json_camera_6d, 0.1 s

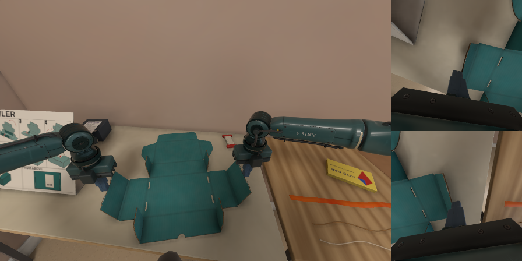R 183 153 560, 1 81 58, 99 -7 9, 0. L -304 187 512, -1 81 58, 99 -6 10, 0. Base. Camera 525, 0 -82 -58
{"right": {"position": [0.183, 0.153, 0.560], "rotation": [-0.114, -0.575, 0.810, 0.993, -0.073, 0.087], "gripper": 0.000}, "left": {"position": [-0.304, 0.187, 0.512], "rotation": [-0.119, -0.582, 0.805, 0.993, -0.061, 0.103], "gripper": 0.000}, "base": [0.000, 0.000, 0.000]}

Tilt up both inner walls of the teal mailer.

{"right": {"position": [0.160, 0.147, 0.552], "rotation": [-0.118, -0.573, 0.811, 0.993, -0.067, 0.097], "gripper": 0.000}, "left": {"position": [-0.281, 0.177, 0.509], "rotation": [-0.116, -0.582, 0.805, 0.993, -0.068, 0.093], "gripper": 0.005}, "base": [0.000, 0.000, 0.000]}
